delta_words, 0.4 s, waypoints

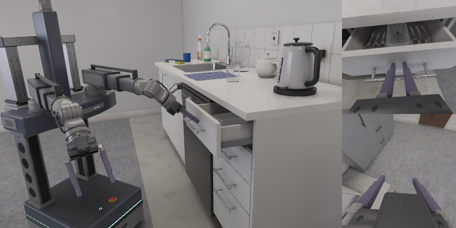R -225 381 620, 40 70 -59, -87 8 -49, 80. L 88 368 1105, 74 65 16, 22 0 -98, 20. Camera 428, -2 29 96, 100 6 0

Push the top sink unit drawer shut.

R right 0 tipaway 0 L right 80 up 1 away 18 tipaway 0 open 1
